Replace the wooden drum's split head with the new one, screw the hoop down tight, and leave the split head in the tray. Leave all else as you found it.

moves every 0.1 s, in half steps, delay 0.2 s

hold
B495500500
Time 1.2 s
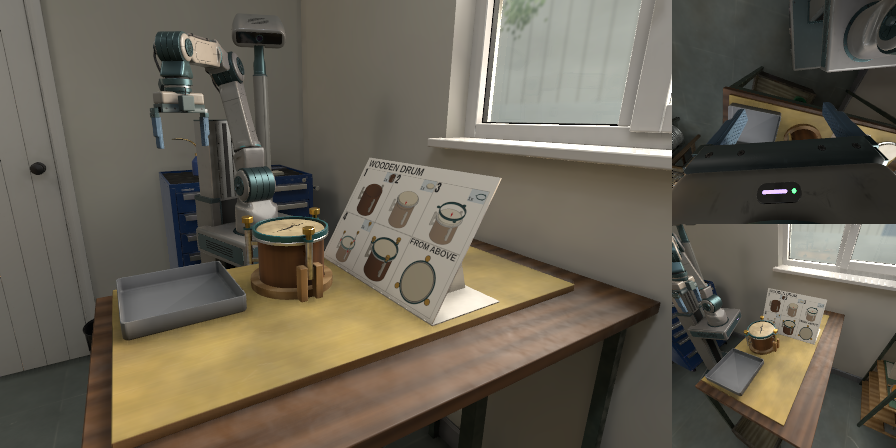C515 R404519500500600500566500575110e411463588

B484500500
B473500500
B472500500
B483500500
hold
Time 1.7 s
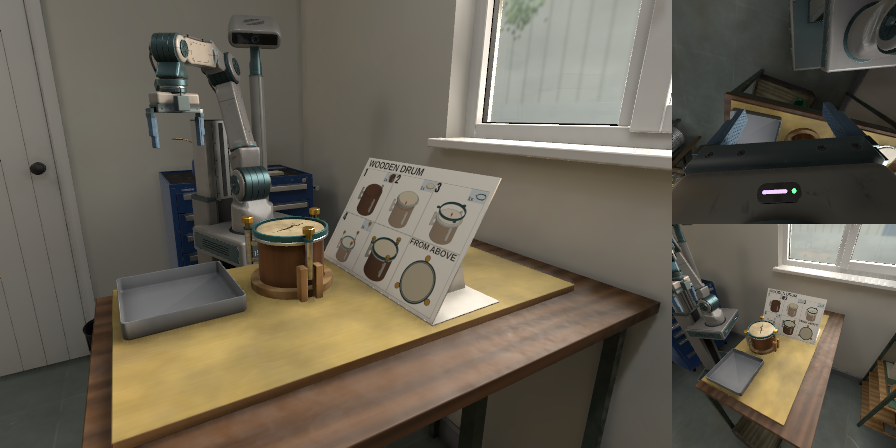C515 R395519507500600500566500575110e404463594

hold
hold
hold
hold
hold
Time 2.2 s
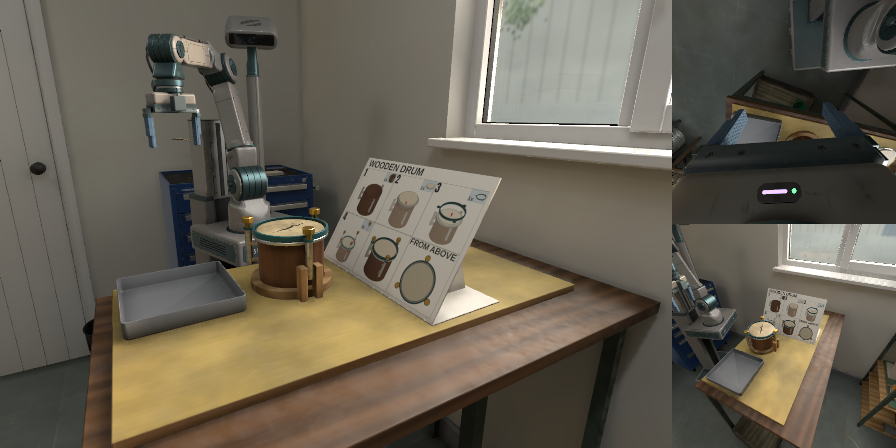C515 R396519507500600500566500575110e403463595

hold
R517508490500508500500
R536516476500518500482
R550518462502544501500
R557516456504570501466
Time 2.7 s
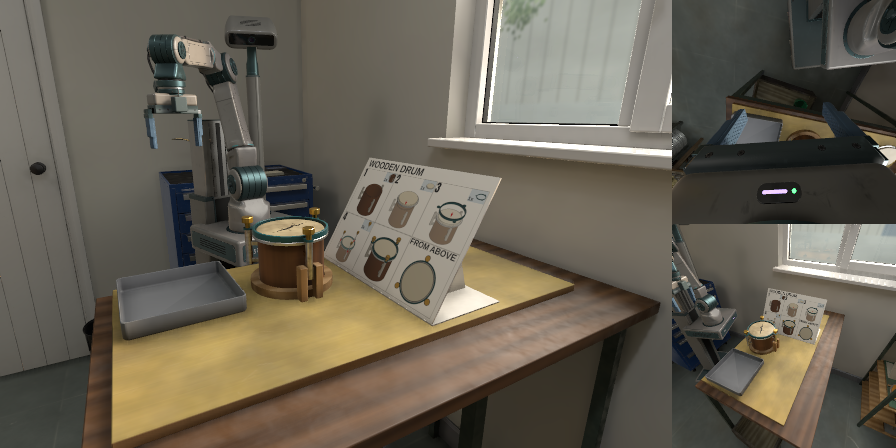C515 R399521504500600500570500571110e405462592

R560514453505584504500
R560514453507590505483
R560510453506594507500
R559510450505594509484
R560510449501594507500
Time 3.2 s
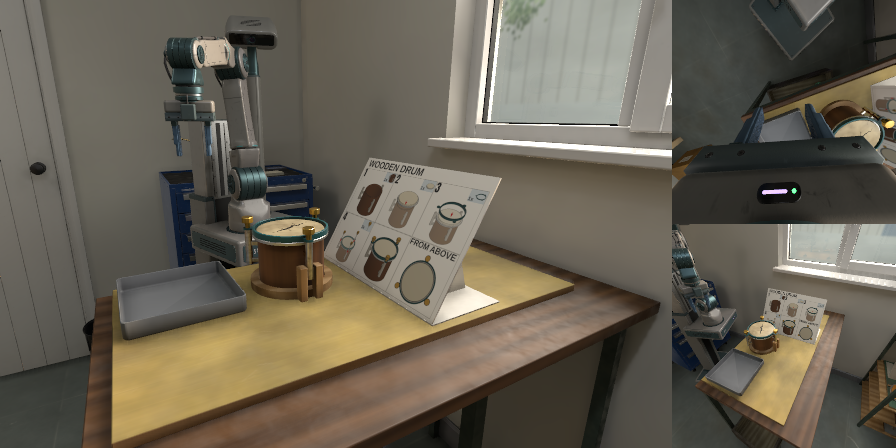C515 R415524492498600506600502503059e419459576

R560510447498594506493
R558510448496594505500
R558512446494594504500
R559514444490594503500
R557516445488594502500
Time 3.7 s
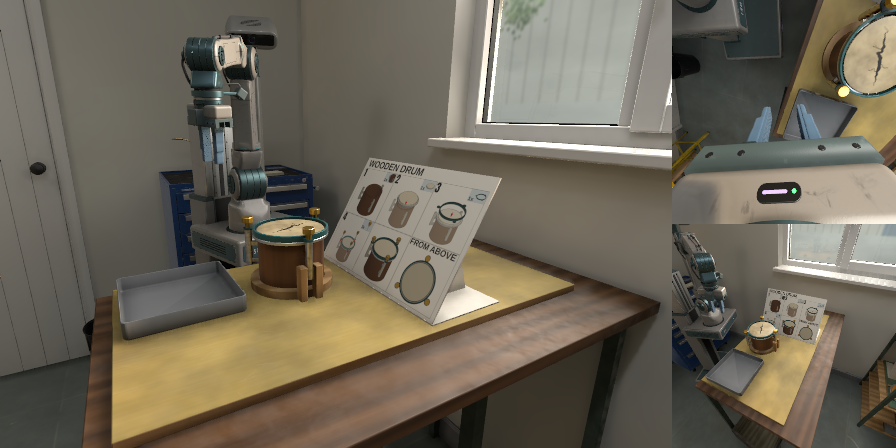C515 R431527478498600507566507425036e430461562

R556522447489594500500
R555528449492594499500
R552536452494594500500e550518462
R547544459496590499500
R538550470498568499500
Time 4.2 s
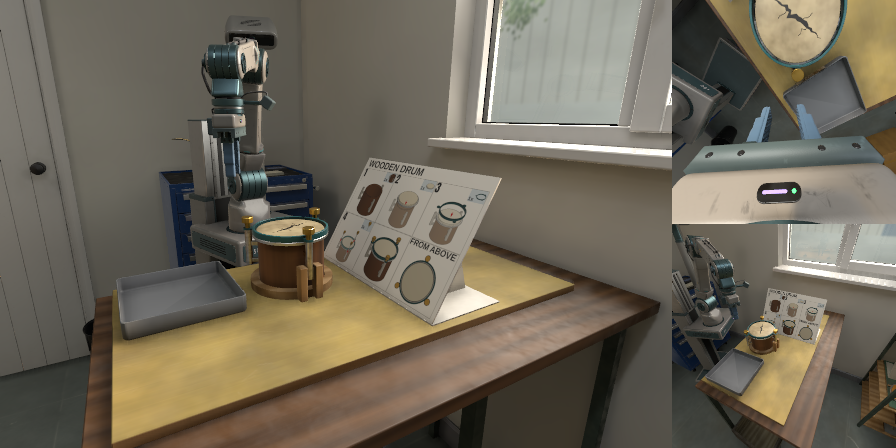C515 R445534464500600501485500401036e441464551

R523550481500544500500
R509536493500522500500
R503520499
R499508502
hold
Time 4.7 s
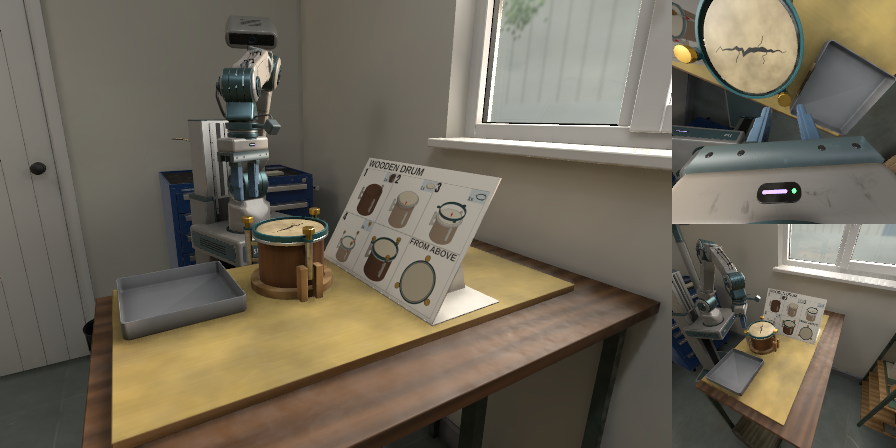C515 R451545459500600500450500413036e448468545

hold
hold
hold
R499518497
R499536497
R501550498
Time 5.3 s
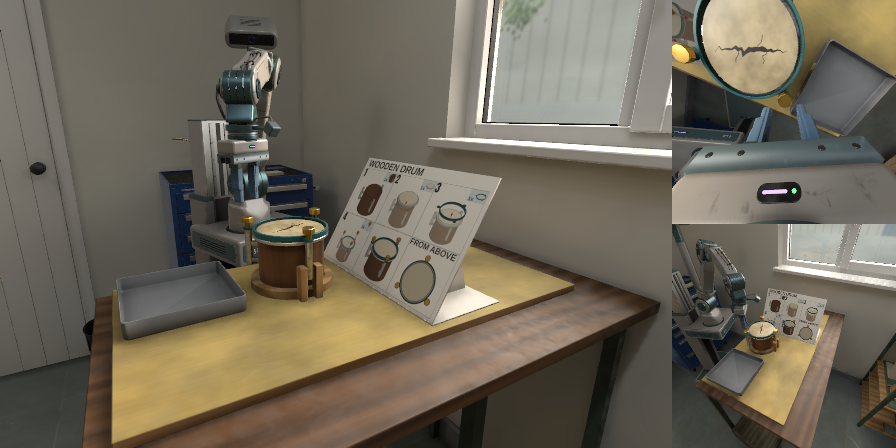C515 R451546459500600500451500413036e448468545

R501550498
R501542498
R498530499498500499477
R500514500
hold
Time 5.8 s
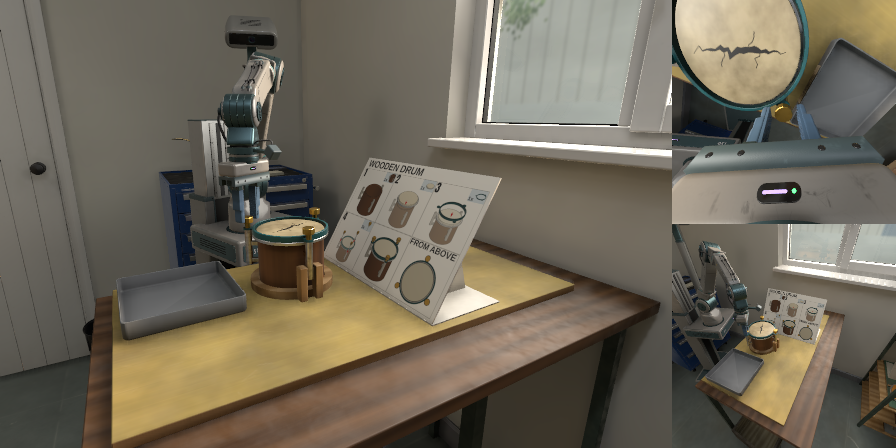C515 R451558459500600500450500413025e450470542

hold
R500500500500492500500
R500500500500450500500
R500500500500406500500
R500500500500384500500
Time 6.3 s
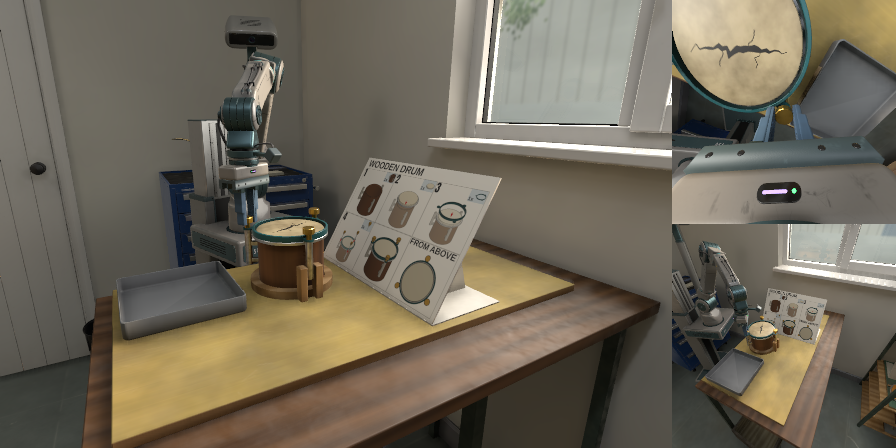C515 R451558459500600500473500404024e449469542

R501500498499380502500
R501500498499378502500
R501500498499378502500
R501500498500380500500
R501500498500380500500
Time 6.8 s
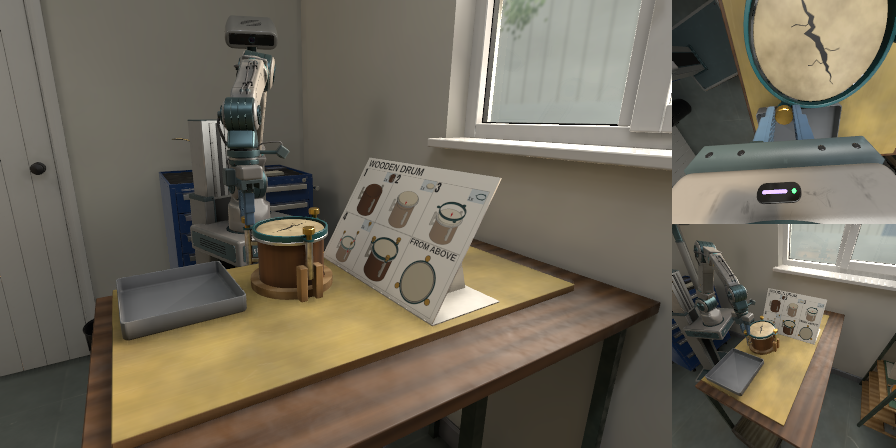C515 R451558459500600500575500434024e443468542

R501500498499378502500
R501500498499378502500
R501500498499378502500
R501500498499378502500
R503500499499380502500
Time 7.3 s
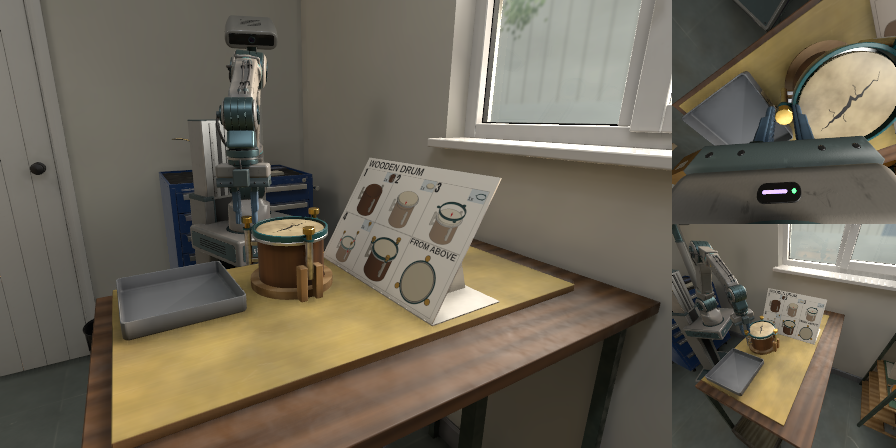C515 R451558459501600500596499528024e438468541

R503500499499380504500
R503500499499378504500
R503500499499378502500
R503500499500378500500
R503500499500378500500
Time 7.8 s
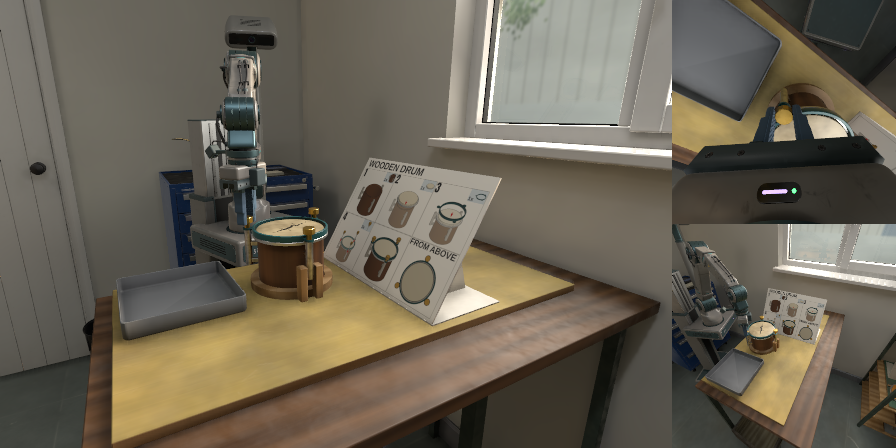C515 R450558459500600500505500600024e434468539

R504500501500380500500
R504500501500380500500
R504500501500378500500
R502500501500386500500
R502500501500428500500
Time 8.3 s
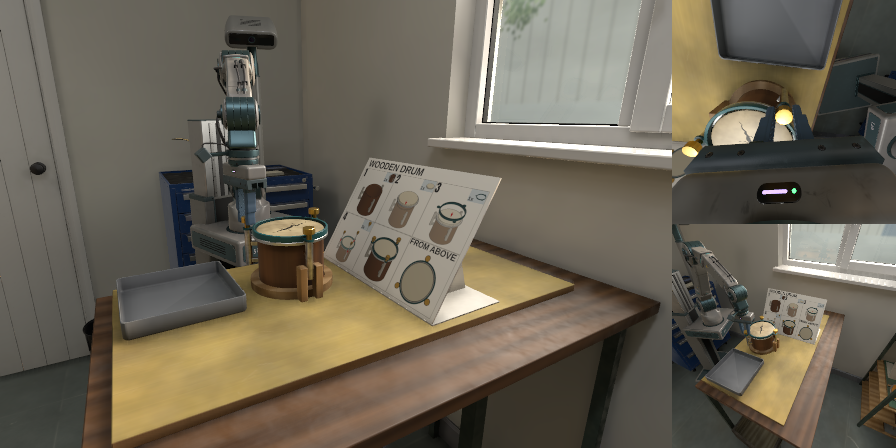C515 R451558459500600500413500549024e430468539

hold
R502500501500496500500
hold
R502500501500500500510
hold
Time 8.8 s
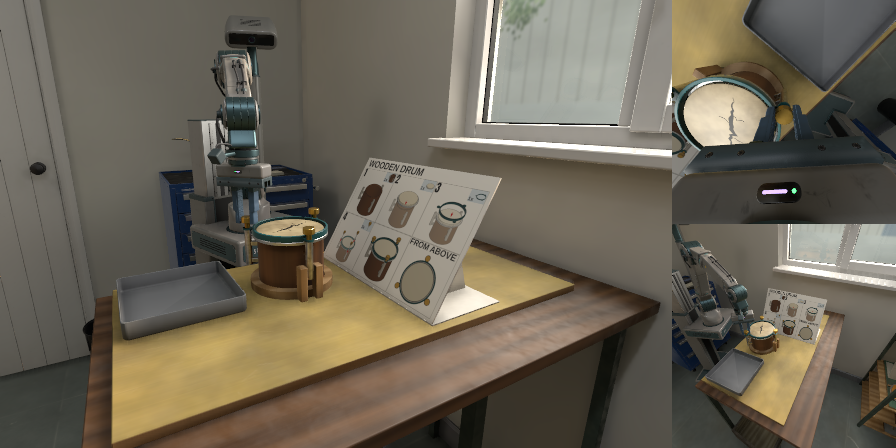C515 R451558459500600500404500529024e429468539

hold
hold
R499500502500508500500
R499500502500550500500
R500500500500596500500
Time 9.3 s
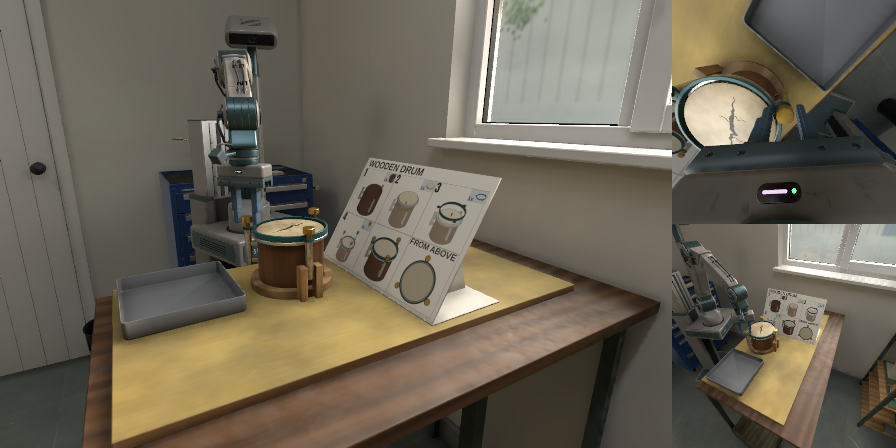C515 R451558459500600500405500531034e429468539

R501500498500618500500
R500500500501620498500
R500500500501620498500
R500500500500622500500
R500500500500622500500
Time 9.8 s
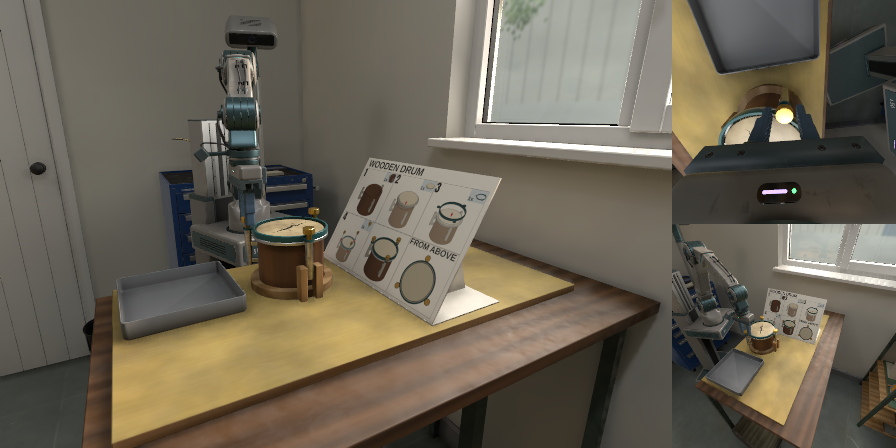C515 R451558459501600500475500597034e433468539

R500500500500620500500
R500498500500620500500
R502500501501622498500
R500500500499622497500
R500500500500620500500
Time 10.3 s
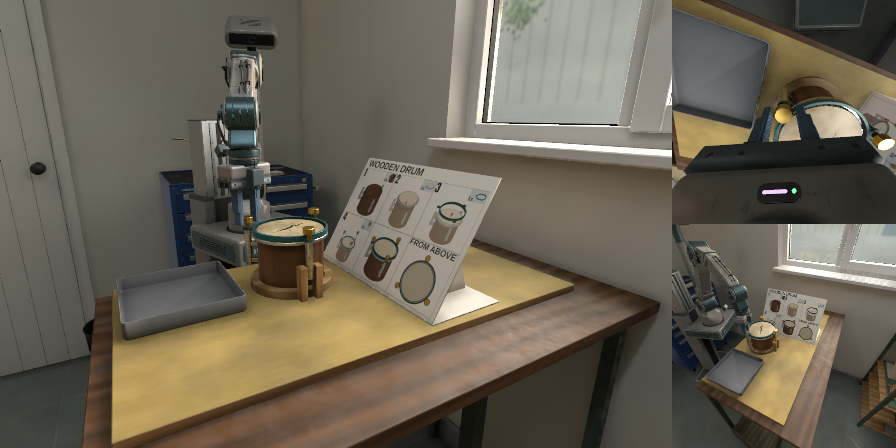C515 R451558459500600500577500564034e437468540

R500500500500620500500
R500500500500622500500
R499500502501622498500
R500500500501620498500
R500500500500620500500
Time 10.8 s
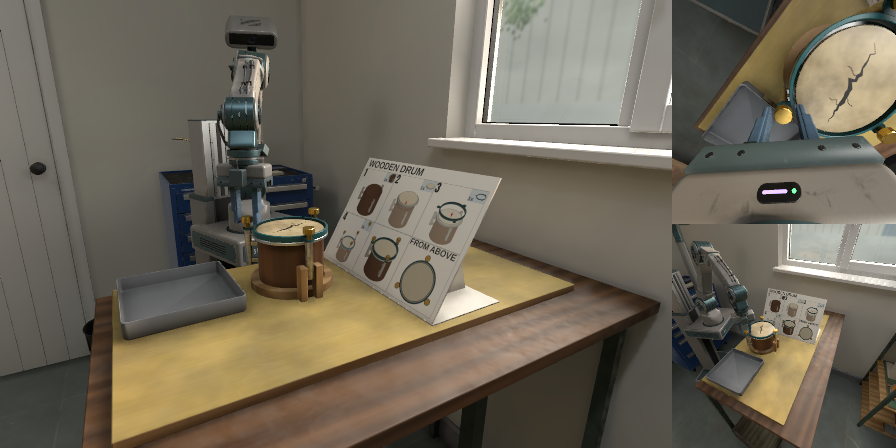C515 R451558459500600500591500458034e441468541

R500500500500620500500
R500500500500622500500
R500500500500614500479
R502500501498570499500
R502500501498526499500
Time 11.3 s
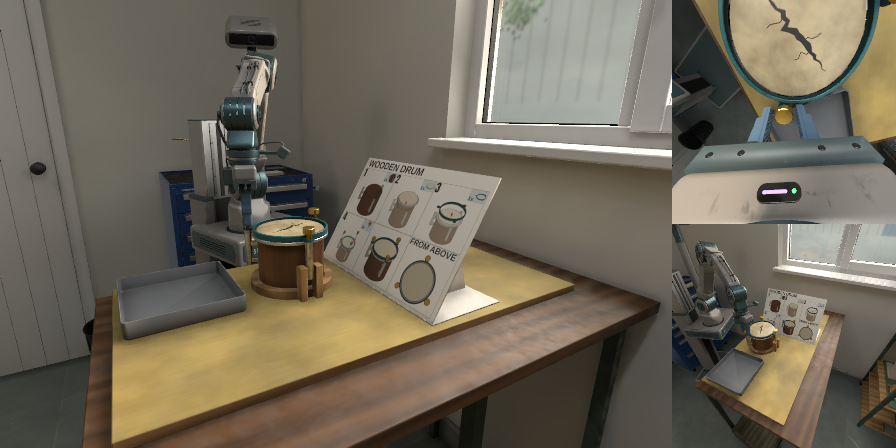C515 R451558459500600500504500400025e447469542

hold
R500500500500490500500
R500500500500448500500
R500500500500404500500
R500500500500384500500
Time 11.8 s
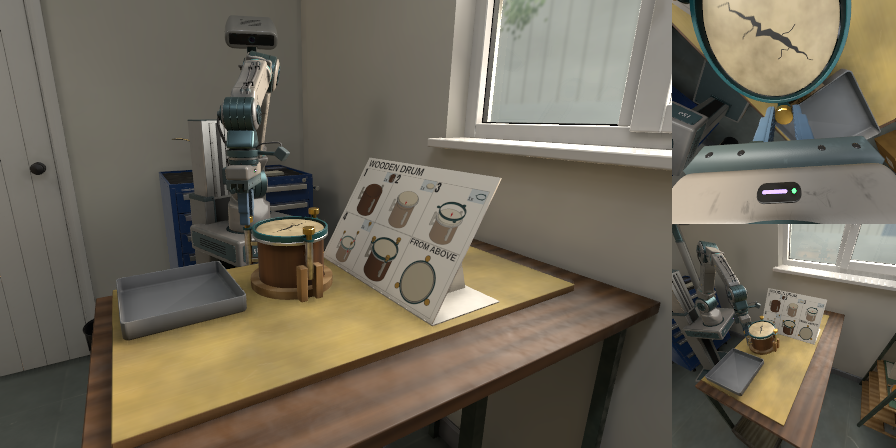C515 R451558459500600500508500400024e446469542

R500500500500380500500
R500500500499380502500
R500500500499378502500
R503500499500378500500
R503500499502378501500
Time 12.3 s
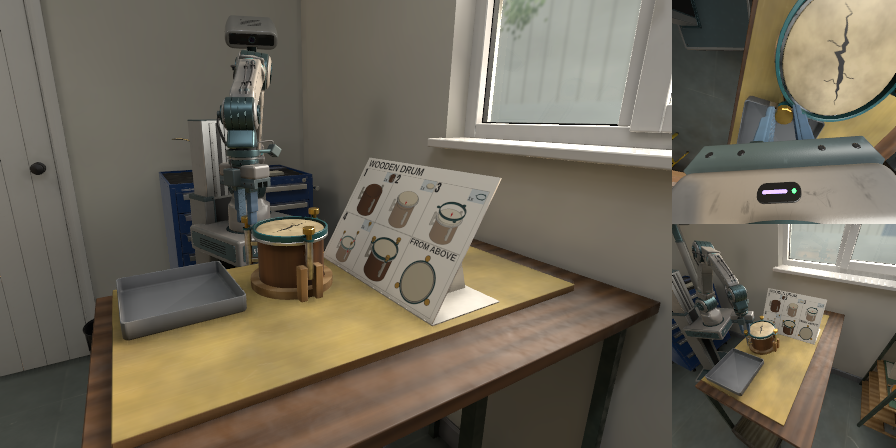C515 R451558459500600500596500473024e441468541

R503500499499380502500
R503498499499380502500
R502498501499378502500
R502500501499378502500
R502500501499378502500
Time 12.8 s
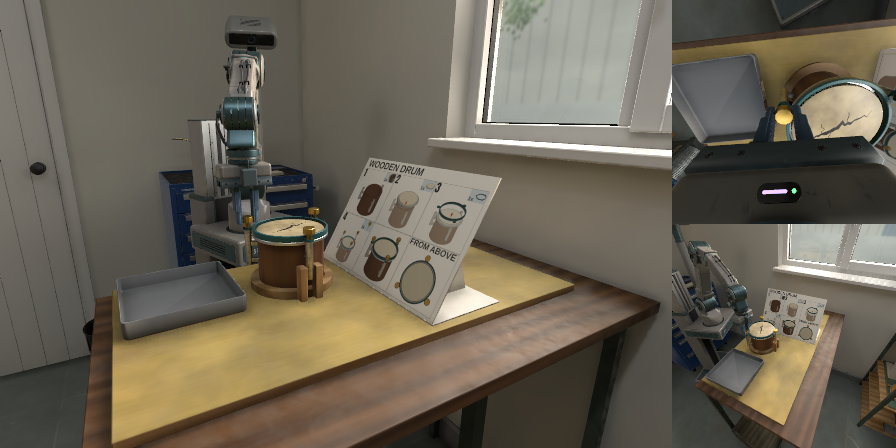C515 R451558459501600500575500567024e436468540

R502500501499378502500
R503500499499380502500
R503498499497380501500
R502498501498378499500
R502500501500378500500
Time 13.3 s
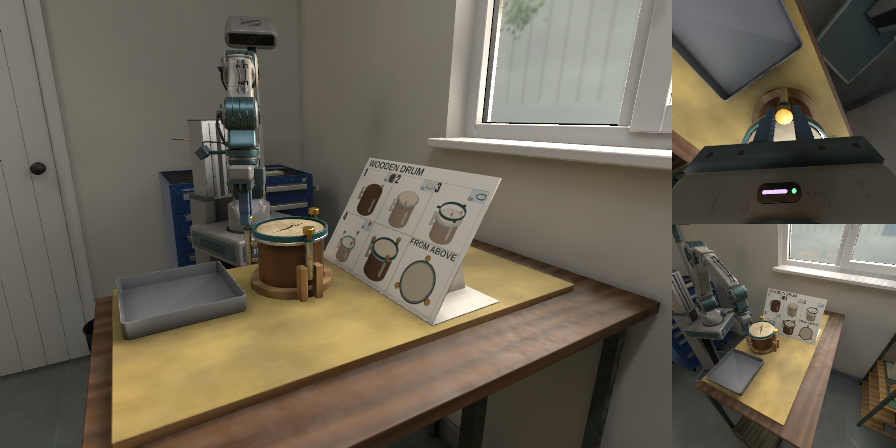C515 R451558459500600500473500596024e433468539

R502500501500378500500
R502500501500388500500
R502500501500428500500
hold
hold
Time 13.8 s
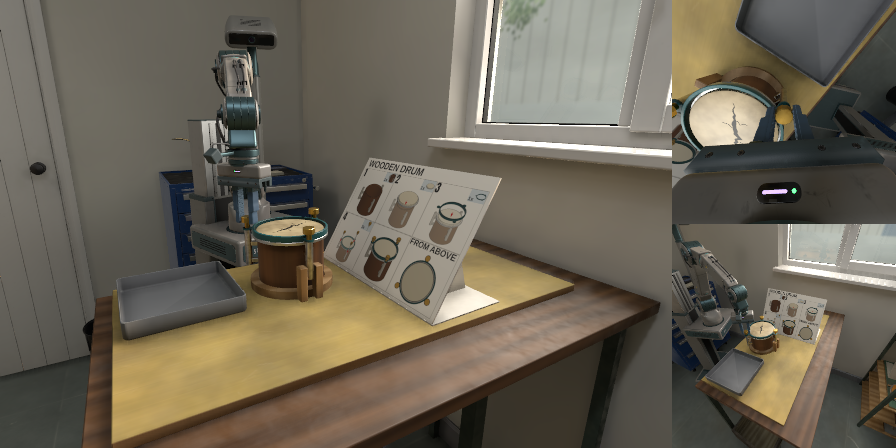C515 R451558459500600500405500531024e429468539

hold
R502500501500500500510
hold
hold
hold
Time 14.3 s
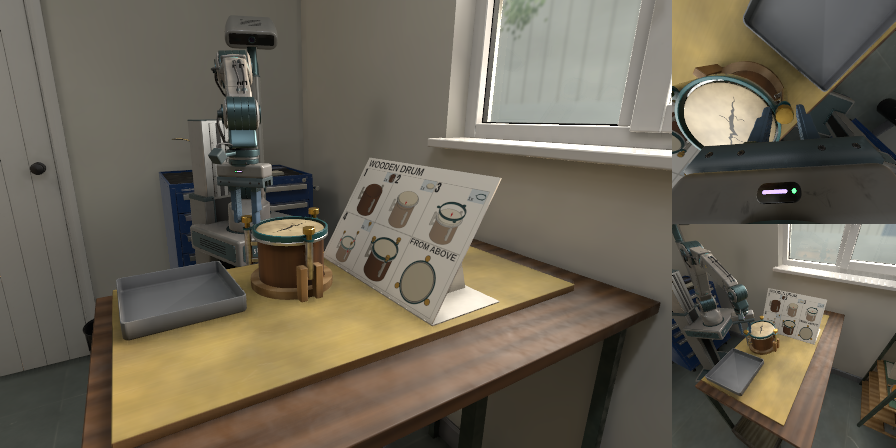C515 R451558459500600500404500529034e429468539

R500500500500528500500
R500500500500576500500
R500498500500610500500
R500498500500620500500
R500500500498620499500
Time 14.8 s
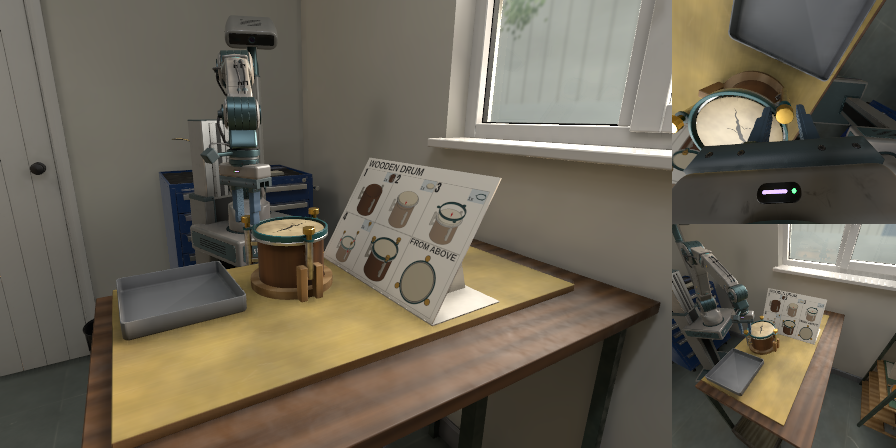C515 R451558459500600500436500577034e431468539

R500500500499620497500
R499500502501620498500
R500500500501622498500
R500500500500622500500
R500500500500622500500
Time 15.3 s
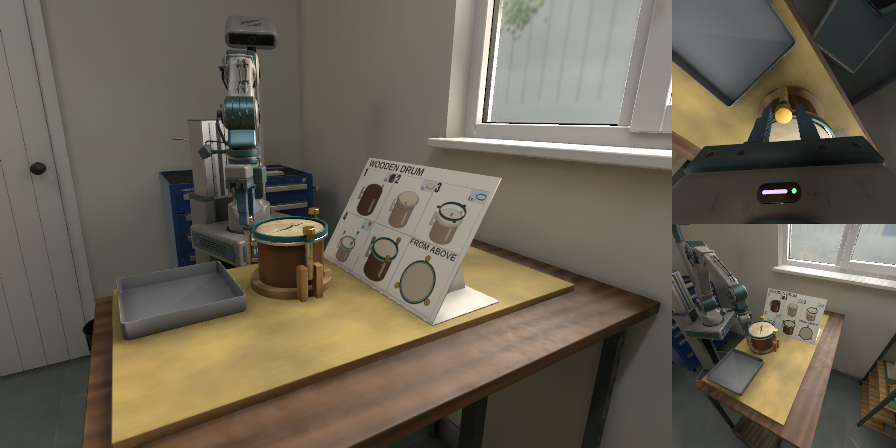C515 R451558459500600500542500591034e435467540

R500500500500620500500
R500500500501620498500
R500500500501622498500
R500500500500622500500
R500500500500620500500
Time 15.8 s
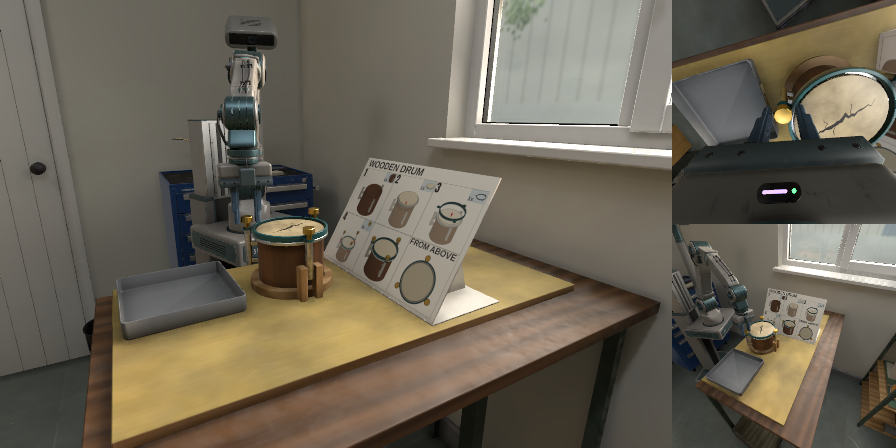C515 R451558459500600500599500513034e439468541

R500500500500620500500
R500500500499622497500
R500500500498622499500
R499500502500620500500
R500500500501620498500
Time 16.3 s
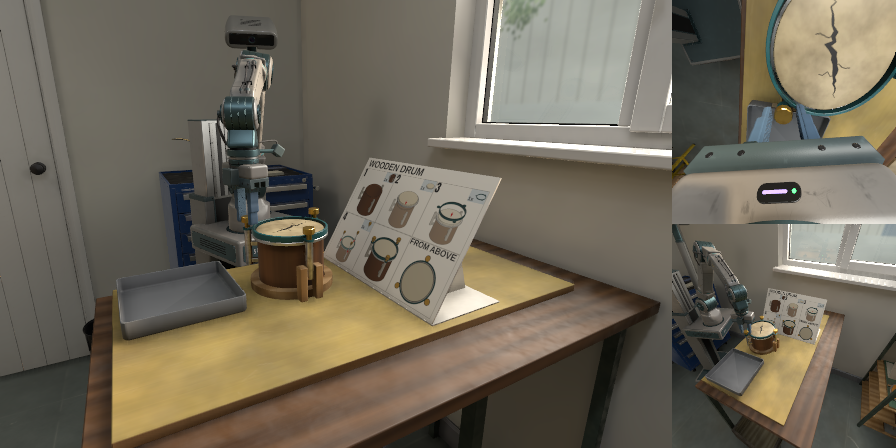C515 R451558459500600500545500411034e444468542

R500500500501594498479
R500500500500546500500
hold
hold
R500500500500474500500
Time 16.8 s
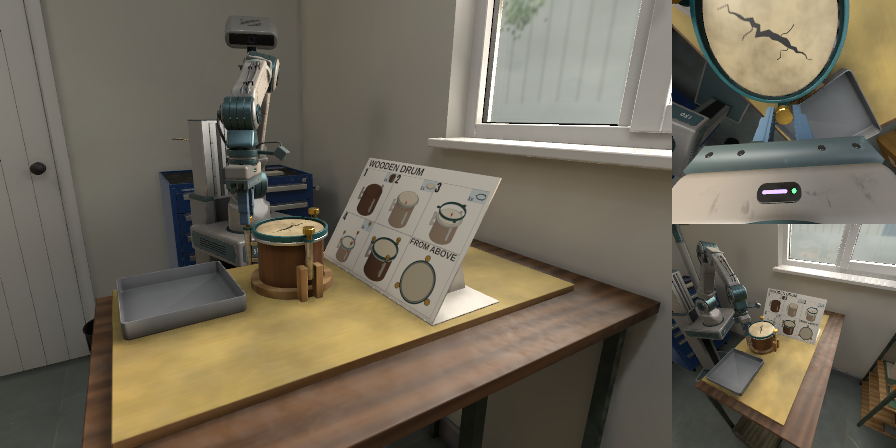C515 R451558459500600500493500400024e447469542

R500500500500426500500
R500500500500390500500
R500500500499380502500
R500500500499380502500
R501500498500380500500
